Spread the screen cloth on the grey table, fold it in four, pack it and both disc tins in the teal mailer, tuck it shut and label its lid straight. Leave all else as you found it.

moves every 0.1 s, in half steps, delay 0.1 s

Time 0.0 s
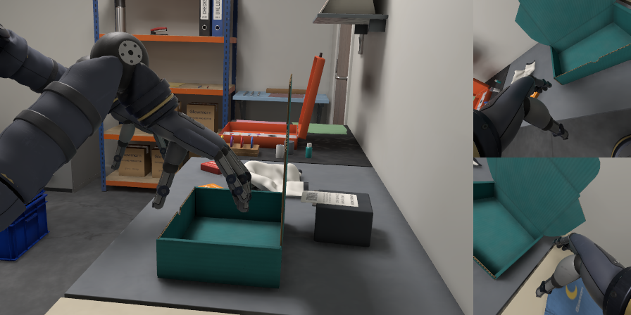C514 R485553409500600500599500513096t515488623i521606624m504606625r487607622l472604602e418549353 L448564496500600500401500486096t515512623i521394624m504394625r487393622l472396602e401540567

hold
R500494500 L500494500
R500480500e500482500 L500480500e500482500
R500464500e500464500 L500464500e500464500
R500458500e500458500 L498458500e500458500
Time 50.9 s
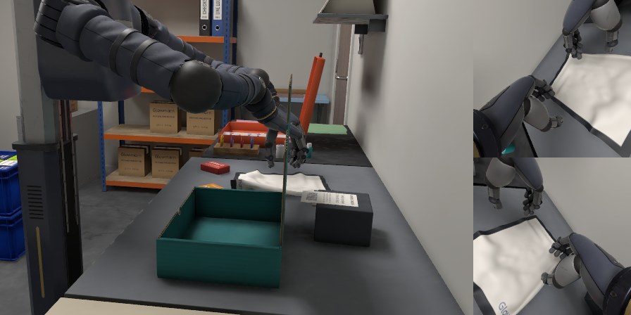C514 R530574546499600500595500532047t515516624i521578625m504578625r487578621l473581609e479518462 L535574586500600499414501552048t515485624i521422625m504422625r488422621l472420609e471522667

hold
hold
R499522492 L496522489
R499544482 L494544477
R500558476e486520488 L492558469e508528476
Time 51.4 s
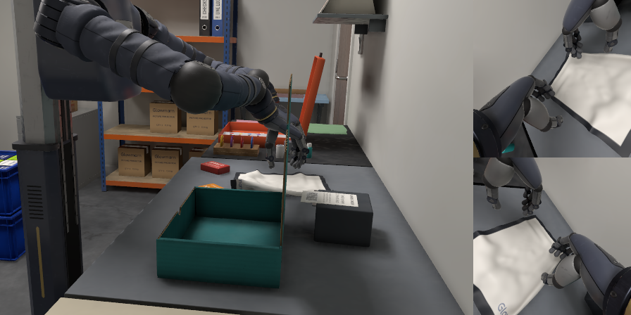C514 R530577545500600500595500533047t515516624i521578625m504578625r487578621l473581609e478520461 L534577584500600500415500552048t515485624i521422625m504422625r488422621l472420609e472525665

R500558478e486518490 L492558469
R499544486 L495544483
R499530494 L497528494
R498522500 L500522498
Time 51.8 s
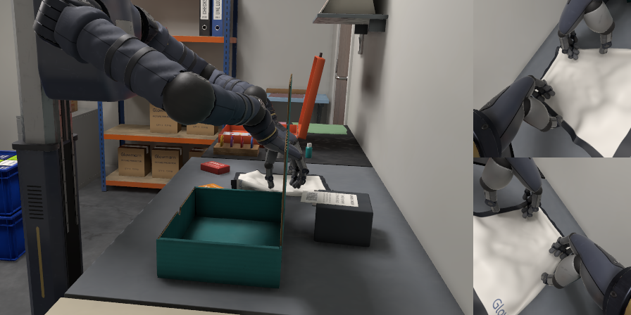C514 R530588541500600500595500533047t515516624i521578625m504578625r487578621l473581609e475524460 L533588579500600500415500552048t515485624i521422625m504422625r488422621l472420609e472529662

R498520500 L500522498
R500512500 L500512500
Ri500500501
Rr500500501
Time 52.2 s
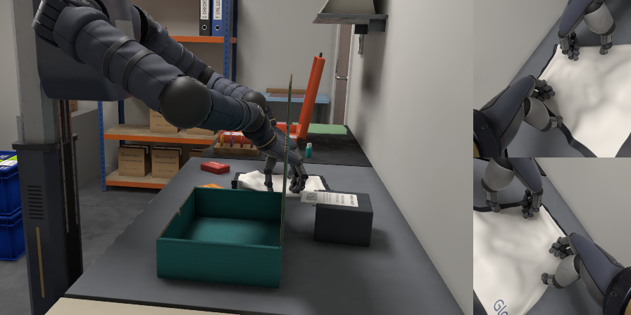C514 R530590541500600500595500533047t515516624i521578625m504578625r487578621l473581609e475525460 L533590579501600499415501552048t515485624i521422625m504422625r488422621l472420609e472530661

Lt500499501
R500510498m500500501
hold
Rt500505500i500495500m500496500r500495500l500496500 Lt500495500i500504500m500504500r500504500l500504500
Rm500495500r500494500l500495500 Li500505500m500505500r500505500l500505500
Ri500494500m500495500r500494500l500495500 Lr500505500l500505500
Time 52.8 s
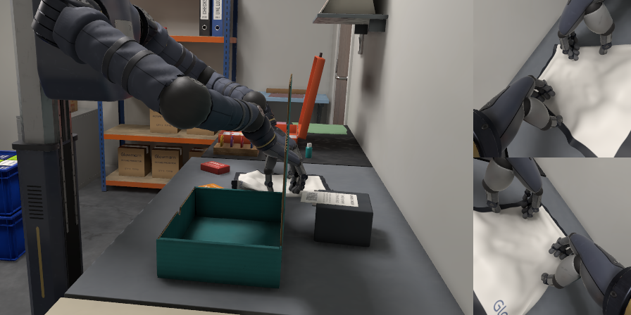C514 R530590541501600500594499533045t515516624i521576626m504576625r487576622l473578609e475525460 L533590579500600500415500552045t514484625i521424625m504424625r488424621l472422609e472530661

Rt500505500i500494500m500495500r500494500l500495500 Lt501495499i500504500m500505500r500505500l500505500
Ri500494500m500495500r500494500l500495500 Lt501494499i500505500m500505500r500505500l501505500
Rt500505500i500493500m500495500r500494499l500495500 Lr500505500l501505500
Rt501506500i500493500m500495500r500494499l500495500 Lt500496500i500505500m500504500r500505500l500505500
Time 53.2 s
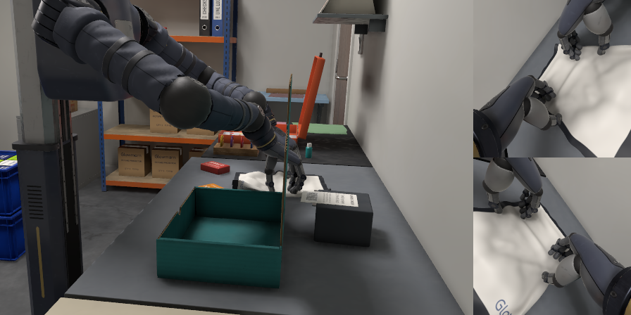C514 R530590541501600500594499533038t514519625i521572626m504570625r487568622l473572609e475525460 L533590579500600499415501552036t515480624i521428625m504429625r488430621l472429609e472530661

Rt501506500i500495499m500495500r500494500l500495500 Lt500497500i500505500m500504500r500505500l500505500
Rt500506500i500498499m500495500l500495500 Lt500496500i500505500m500505500r500505500l500505500
Rt500507500m500495500r500495500l500495500 Lt500496500i500506500m500505500r500505500l500505500
Rt500507500m500494500r500494500l500495500 Lt500496500i500506499m500505500r500505500l500505500
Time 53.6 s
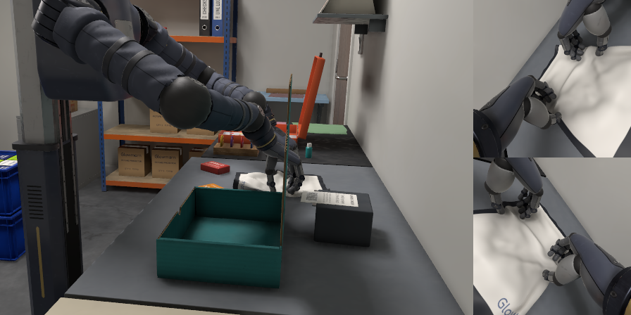C514 R530590541500600500594500533029t515523625i521569626m504565626r487562622l473566609e475525460 L533590579501600499415501552029t515476624i521431626m504433625r488437621l472435609e472530661

Rt501508500m500494500r500495500l500495500 Lt500496500i500507499m500505500r500505500l500505500
Rt501502499m500494499r500495500l500495500 L499510504t500496500i500507499m500505500r500505500l500505500
Rm500494499r500494500l500495500 Lt500495500i500505500m500505500r500505500l500505500
Rm500494499r500494500l500495500 Lt500495500i500505500m500505500r500505500l500506500
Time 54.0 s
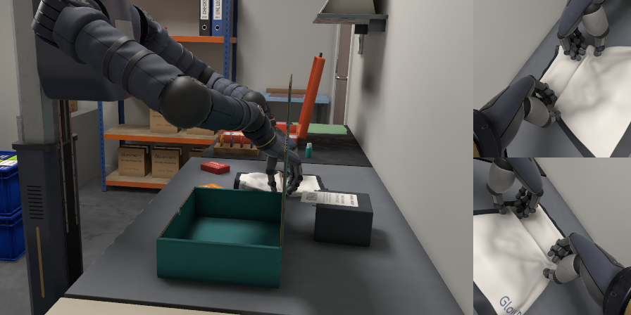C514 R530590541500600500594500533023t515526625i521569625m504559626r487555622l473559609e475525460 L533590578501600499415501552020t515473624i521438625m504438625r488443622l472441609e472530661

Rm500495500r500494500l500495500 Lt500494500i500505500m500505500r500505500l500506500
Rt500503500m500499500r500499500l500498500 Lt500494500i500506500m500501500r500505500l500506500
Rt502518496i499492498m500496498r500507499l500504500 L501510506502498502500t500494500i500506500r500505500l500505500
Rt504534488i499484495m501492496r500507499 Lt501494500i500508500r500505500
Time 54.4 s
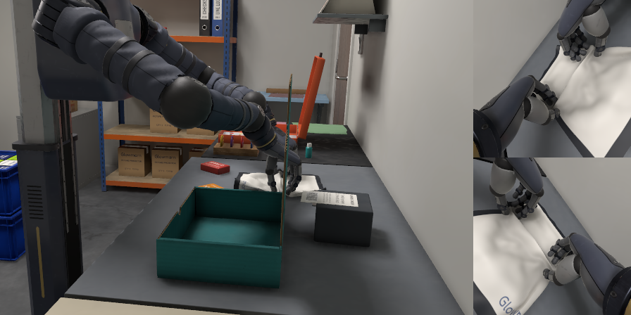C514 R530590541500600500594500533018t515528624i521567625m504556625r487552622l472555609e475525460 L533590578501600499415501552011t515467625i522441627m504441626r488450622l472450610e472530661

Rt505541480i499479492m501489494r500504500l500503500 Lt500494500i499503499
Rt504529485i500484495m501490496l500499500 Lt500494500i499501498
Rr500499500 Lt500493500
Ri499484495m500488496r500498500l500498500 Lt500492499
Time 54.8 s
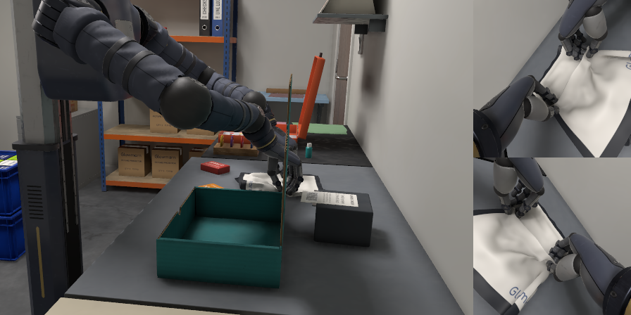C514 R530591541500600500594500533000t517543620i522559623m505554624r487556622l472558609e475525460 L533590578501600499414501552005t515462625i521443627m504441626r488453622l472451609e472530661

Rt503528484i498483493m499487495r500497500l500497500 Lt500492499i500502499
Ri498482493m500486495r500497500l500497500 Lt501491497i500506498m500502499r500495500l501495500
Rt504529483m501486494r500497500l500497500 Lt503477489i499515495m500507497
Rt504530483 Lt505464479i498523490m500511495
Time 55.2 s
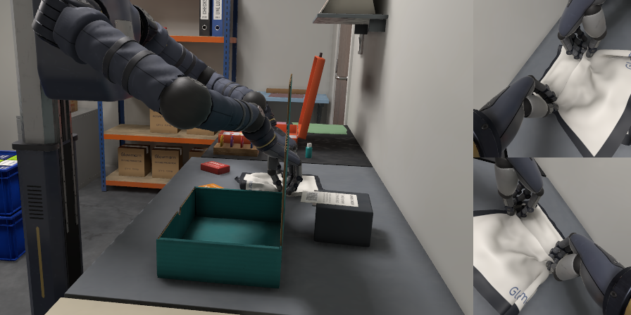C514 R530590541501600500595499533000t516543621i520559624m505553625r487553622l472554609e475525460 L533590578501600499414501552001t515457625i522441626m504441625r488451622l473449609e472530661

Ri500481492r500498500 L499510504t506461476i498525489m500512495
Rm501486494l500499500
Rl500499500
R498506498 L501508504
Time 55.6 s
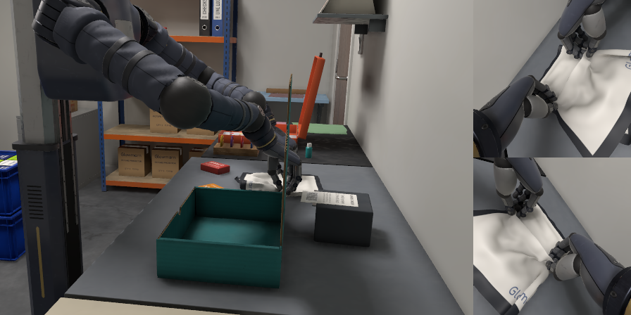C514 R530590541501600500595499533000t518543621i520558624m507553626r487551622l472553609e475525460 L533590578501600499414501552000t515455624i521441626m503443625r488448622l473446609e472531661

R498492500t502531482 L501492506
R498476500 L501476506
R500468500m497485493r500499500l500499500 L500468502i499527488r500501500l500501500
R500472500 L498470500
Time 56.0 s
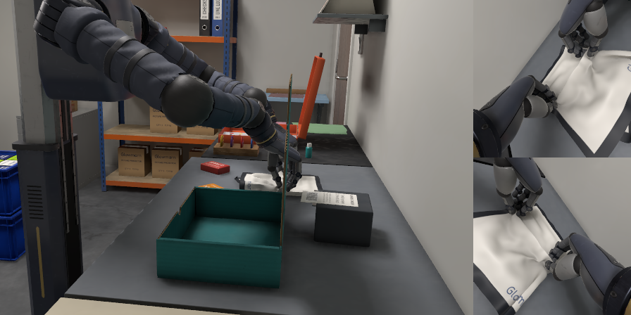C514 R530587541500600500595500533000t519542622i520558624m508553626r487550622l472552609e475524459 L533587579500600500414500552000t515452623i521440627m503443625r488448622l473446609e472529662

R500484500t502532482i500481492m499485492 L500482500
R500494500i500479491r500499500l500499500
Rr500499500
Rt502531482
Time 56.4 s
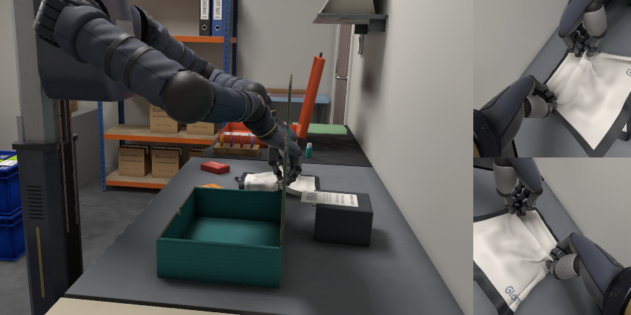C514 R530584541500600500595500533000t519546621i516560625m503548624r487549622l472551609e476522459 L533584579500600500414500552000t515452623i520440627m503443625r488449622l473447609e473528662

Rt501529483m502489494
Rr500499500
Ri504477491l501499500 L498500500t506465478
R496480501e505484495 L496480501
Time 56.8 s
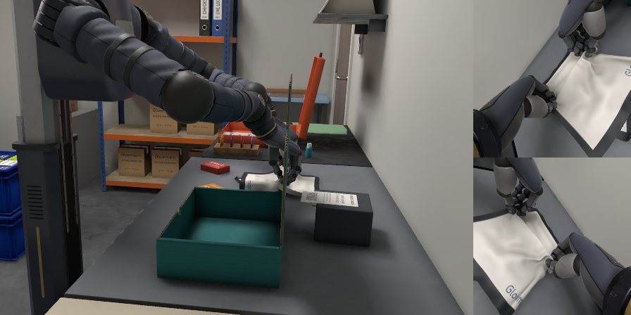C514 R530584541500600500595500533000t520547621i516560625m503546624r487548622l472551609e476522459 L533584579500600500414500552000t515452623i520440627m503443625r488449622l473447609e473528662

R490452500t501529482i504476490 L492452501
R470442504m502490495r500499500l500499500 L472442503500502500500
R449446508500498500500 L450446507
R435452510 L438452507500502500500
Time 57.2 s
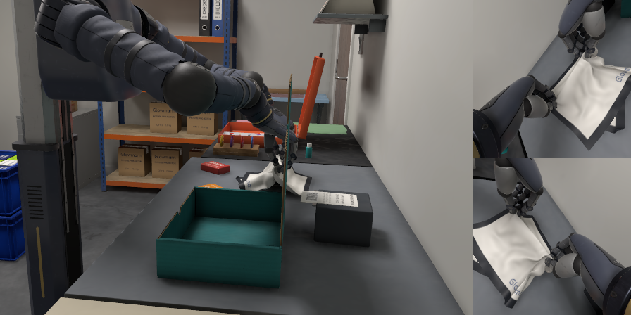C514 R524573542500600500594500533000t522548621i519561626m504544624r487547622l473549609e476518456 L527573580500600500415500552000t515452623i520439627m503443625r488449622l473447609e471524666

R431456511500496500500e500484490 L434456508500504500500
R437464510 L440464507
R449474508 L454474507500504502500
R494496503500498502500 L496496501e503488504
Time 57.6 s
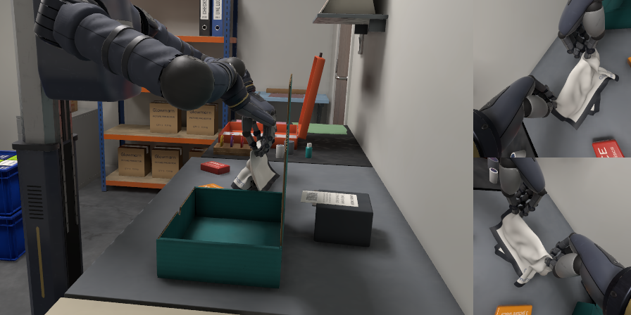C514 R510565544501600500594499535000t523548621i519561626m504543623r487547622l473549609e476516455 L514565582500600500416501555000t515452623i520439627m503443625r488449622l473447609e467519672

R546516497 L546516495
R576520494 L576520492
R582514493 L584514490
R580516491e511492514 L580516491
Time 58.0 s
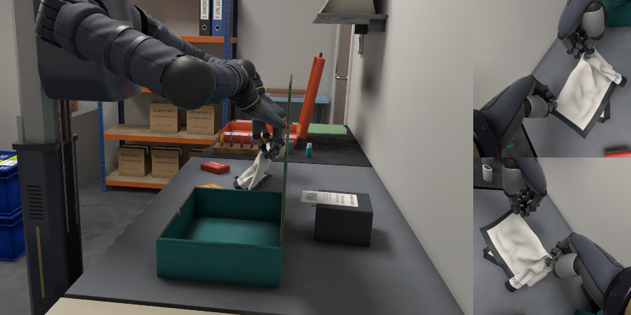C514 R521568543499600500594500535000t523548620i519561626m504543623r487547622l473549609e477516456 L525568580500600500417500555000t515452623i520439627m503443625r488449622l473447609e471520669

R574526492e512496518 L574526492
R568540493 L568540493
R562552494 L562552494
R554560494 L556558496
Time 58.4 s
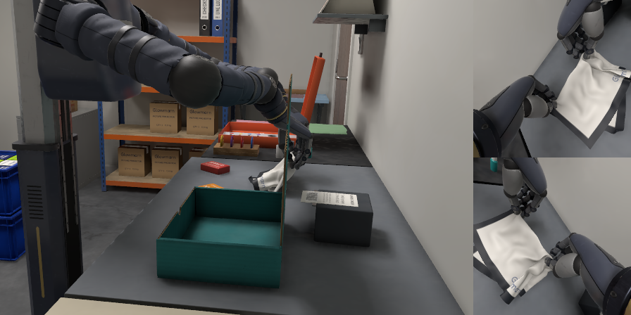C514 R537575542499600500593501536000t523548620i519561626m504542623r487547622l473549609e479515460 L542575579499600500417499555000t515452623i520439627m503443625r488449622l473447609e477523661

R550560495500500498500 L550560495
R538552495i501474489 L538552497
R524540498 L524540498
R512522500 L512522498
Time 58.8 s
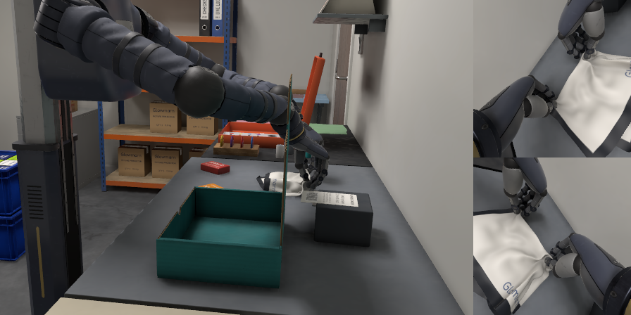C514 R548587540499600500593500536000t523549620i519561626m504542623r487547622l473549609e480521466 L552587578499600500416499555000t515452623i520439627m503443625r488449622l473447609e481528653

hold
L500500500
hold
Rt498527483i500474489
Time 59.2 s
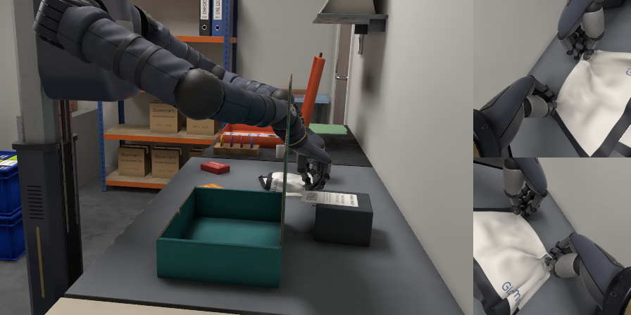C514 R548588540500600500593500536000t523549620i519562626m504541622r487547622l473549609e480522467 L553588577500600500416500555000t515452623i520439627m503443625r488449622l473447609e481529652

Rt496518489i500481492m500502499r500506501l498505501 Lt504475485i500521491m502505496r499495500l499495501
R500498500t493493501i501498498m499516503r499514501l497515502 L500498500t501503498i501502497m501493499r499485501l498487501
Rt492471504i502513499m499535505r499524501l499527500 L500496500t500528502i500486499m501482500r500474501l499480501
R500496500t492466505i501516500m500529503r500524500 L500496500t499533502i499482499m500481501r501480500l500480499
R500496500t496471502i501515500m501517499r501515499l502513499 L500496500t500529502i500483500r501488499l501487499
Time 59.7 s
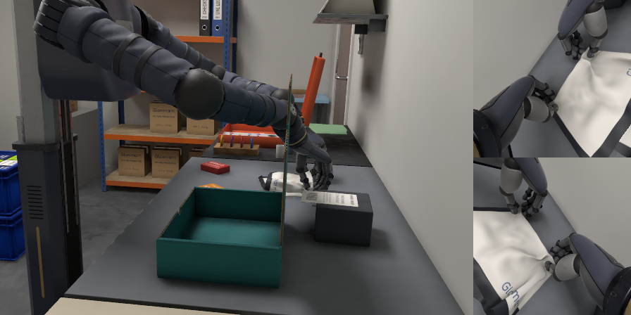C514 R548588540500600500593500536018t517533623i521568625m503565627r486566623l470569611e480522467 L553588577500600500416500555019t515466624i521433625m504430625r487429623l471431611e481529652

R500496500t499488500i500506500m501508498r501509499l502507499 L500496500t500512500i500493500m500495500r500495499l501492499
R500496500t500497500m500505500 L498496500t500503500i500499500
R500494500 L498494500
R500474500t500501500e505482495 L500474500t500499500
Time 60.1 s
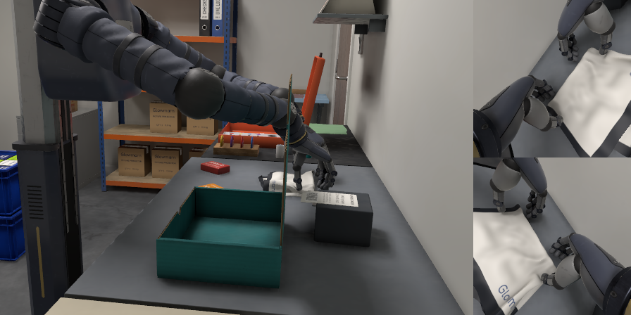C514 R549587540500600500593500536048t515515624i521578625m504578625r487578622l473580609e480521467 L553587577500600500416500555048t515485625i521422625m504422625r487421622l472420610e481529652

R500450500t500501500e508470490 L500450500
R498446502e509472492 L499446496
R500454508 L499454492
R501472508 L499472492
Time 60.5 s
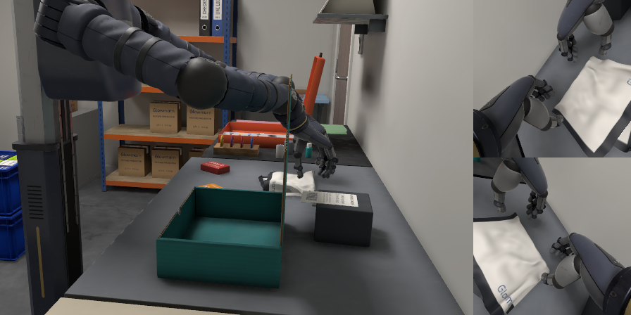C514 R549576541500600500594500535047t515516624i521578625m504578626r487579622l473580609e482516465 L553576577500600500416500555047t515484625i521422625m504422625r487421622l472420610e483525653

hold
hold
hold
R477502517500508500500 L504502499500516500500
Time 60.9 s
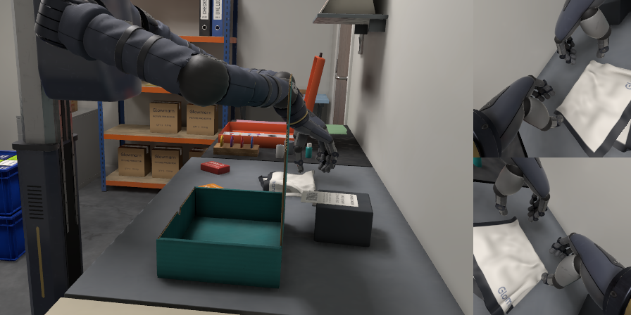C514 R549575542500600500593500536047t515516624i521578625m504578626r487579622l473580609e482515465 L553575576500600500416500555047t515484625i521422625m504422625r487421622l472420610e483524653

R454506535500518500500 L506506497500534500500
R438510550500522500500 L507510497500548500500
R429512558500526500500e505524540 L510512498500556500500
R426512561500528500500 L512510498500558498500
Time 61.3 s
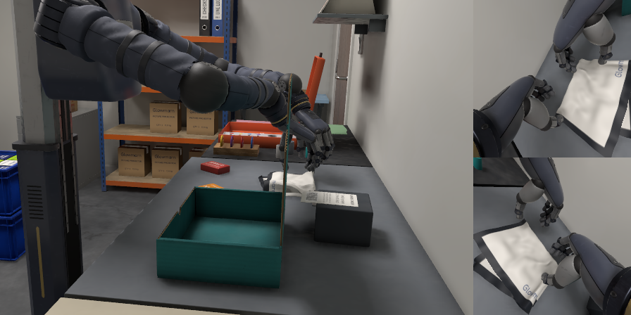C514 R538577550500600500597500522047t515516624i521578625m504578626r487579622l473580609e482519469 L554577576500600500435500576047t515484625i521422625m504422625r487421622l472420610e484523653

R426512559498528500500 L511512496500558498500
R424512559498528500500 L509512496500558500500
R426512559500528500500 L509510496500558500500
R429518556500526502500e493530572 L509514496500558500500
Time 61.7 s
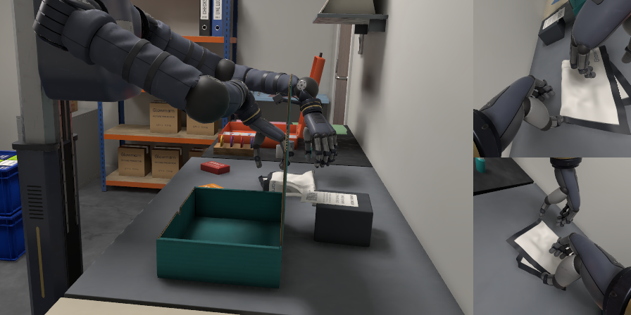C514 R520580565501600500600499498047t515516624i521578625m504578626r487579622l473580609e482528485 L557580575500600500480500598047t515484625i521422625m504422625r487421622l472420610e490524643

R436522551498524502500e491526571 L509520496500554500500
R459526532498516500500 L506526497500532498500
R482530514 L502530498
R495532505 L500534500502502500500
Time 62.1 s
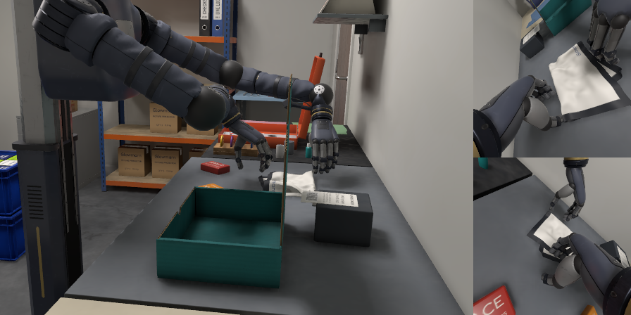C514 R511585573500600500599500485047t515516624i521578625m504578626r487579622l473580609e481532495 L558585574500600499505501600047t515484625i521422625m504422625r487421622l472420610e494524634

R498532502 L502532500
R501524506 L500526500
R506516511e492514510 L500516500
R508508519e489516516 L500508500
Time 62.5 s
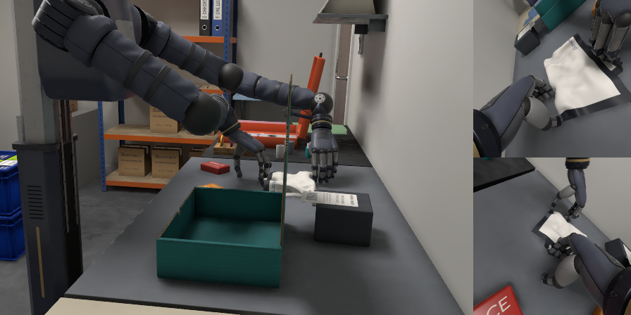C514 R511591574500600500599500486047t515516624i521578625m504577625r487579622l473580609e478536497 L558590574500600500506500600047t515484625i521422625m504422625r487421622l472420610e494526630

R508506523e490514522
R511506524
R511506524
R511506524
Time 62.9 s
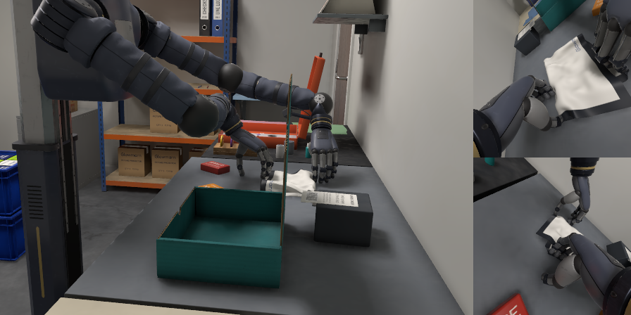C514 R513591579501600499599499485046t515516624i520577625m504577625r487579622l473580609e477537503 L558590574500600500506500600048t515485625i521423625m504422625r487421622l472420610e494527630

R511502524i501501501 L500502502
R505478517m501501501 L500476502
R503450506 L500450502500498500500e503476526
R515440481502492500500 L498440502500484500500
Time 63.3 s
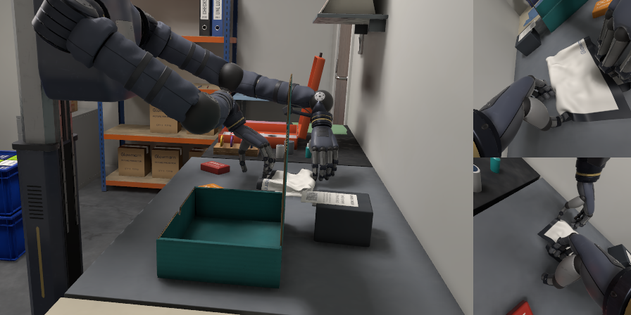C514 R514587583500600499599500486048t515516624i521578626m504578626r487579622l473580609e478536506 L558587574500600500506500600047t515484625i521422625m504422625r487421622l472420610e494526631

R530448456500486500500m500500499 L494448501500470500500
R547468436500480500500e521470425 L492468500500460500500
R561486425500476500500e514472412 L492486500500452500500
R565494421500476502500i500499499e506476411 L492496501498446500500
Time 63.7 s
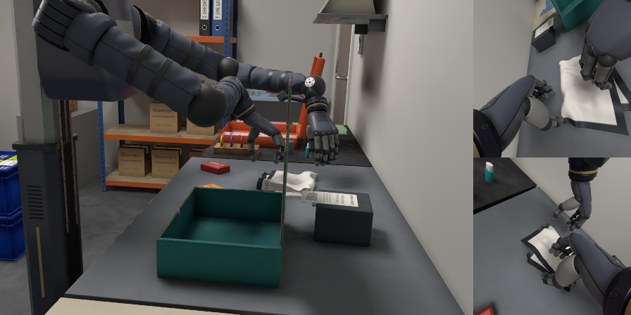C514 R522578572500600500600500498047t515516624i521578626m504578625r487579622l473580609e482530495 L557578574501600501481499598047t515484625i521422625m504422625r487421622l472420610e491522641

R565494421500476502500e501474416 L490494502498446500500
R563492421502476500500e495474421 L490492502500448500500
R563492421502476498500e493474428 L490492500500448500500
R559494424500478500500 L492494500498450500500
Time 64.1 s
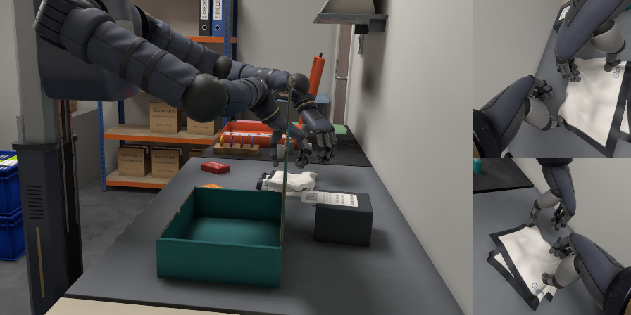C514 R538576552500600500598500519047t515516624i521577625m504578625r487579622l473580609e481523473 L555576575501600501439500579047t515484625i521422625m504422625r487421622l472420610e486521652

R554494431500480500500 L494494501498454500500
R543494447500484500500 L494496503500462500500
R530496464500488500500 L496496501500474500500
R515498483 L498498498500486500500
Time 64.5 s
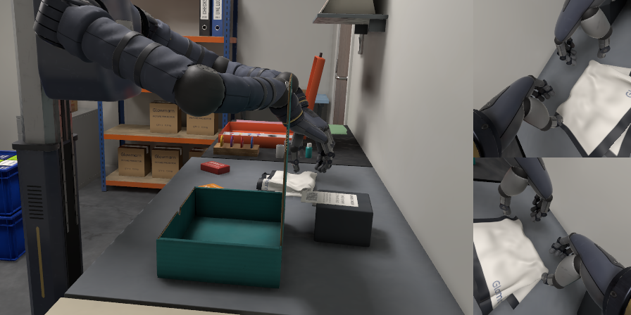C514 R547575540500600500595501531047t515516624i521577625m504578625r487579622l473580609e480520466 L554575575501600500420501561047t515484625i521422625m504422625r487421622l472420610e485522653

R505500495
L500500500
hold
R496498499t500504500i500497500m500496500r500495500l500496500 L498500498500498502500t500496500i500504500m500504500r500505500l500503500
R479494488500498500500t500505500i500496500 L486500490500484502500t500495500i500505500m500505500l500508500
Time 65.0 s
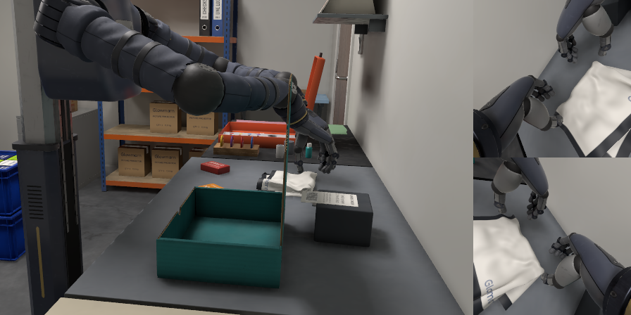C514 R548575539500600500595500532047t515516624i521577625m504578625r487579622l473580609e480519464 L554575575501600500418501557047t515484625i521422625m504422625r487421622l472420610e485522653

R463490474i500496500m500496500r500495500l500496500 L474500482500468500500t500495500i500505500r500505500l500503500
R449486467502496500500t500504500i500499500m499500500 L467500476500452500500t500495500i500505500m500505500r500505500l500503500
R440484462t501516497i499493499m500496499e471490442 L462498471500444500500t500496500m500504500l500503500
R437486459500496500500t500505499i500498500m500499500 L460500469500442500500t500490498i500505499e511528459
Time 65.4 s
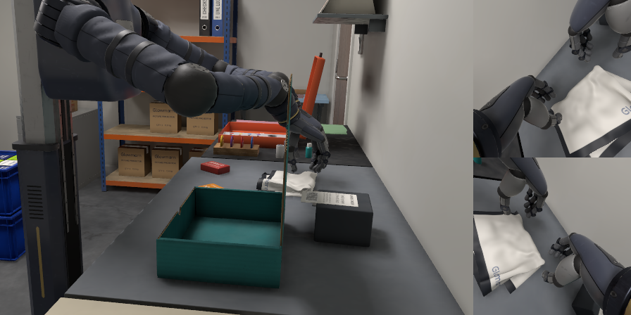C514 R539573534500600500594500534037t515522624i521573625m504574625r487573622l473575609e474518453 L548575571500600500405500532034t515478625i521429625m504428625r487428622l472425610e485528649

R439484458498496500500t501514497i500492499m500495500 L462500471502440500500t500498500i500501500e513528449
R437484459498496502500t500491502i500503501m500500501 L460500471502440500500t501490498i500506499m500503499e513530439
R437486459500496502500 L458500469500442500500t500503500i500499500m500501500e512530433
R437486459500494502500 L460502469500442502500
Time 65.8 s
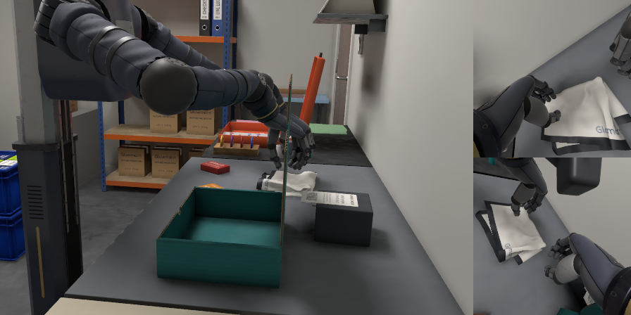C514 R527569526501600500593500536022t516532623i521568625m504571625r487573622l473575609e468516444 L540575565500600499400500492025t515472624i521433625m504431625r487430622l472428610e486532640

R439484458 L460502469502442502500t499506501m500499501
R439486457500496502500 L462504469502442502500
R435490455500494500500 L463508464500442502500e523492427
R430492450500490500500 L462512462500446502500e560426440
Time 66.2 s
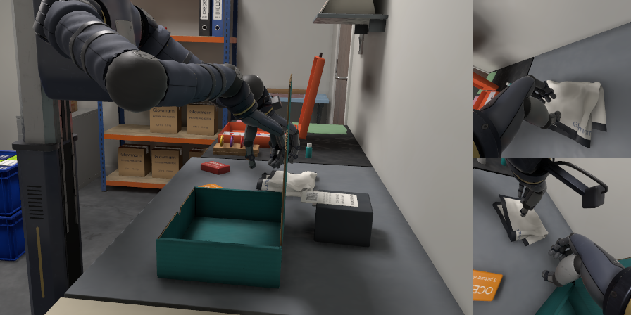C514 R513566516500600500592500539036t515521625i521572625m504572625r487573622l473575609e456513433 L531575559500600499413500450030t515476624i521431625m504431625r487430622l472428610e487539623

R425496445500486502500 L465514466502448502500e566402441
R424498443500486502500 L470518471502448502500e545424435
R429500446500488502500 L472518471502452502500e524450434
R443500458500490500500 L477514476500464502500e510472447
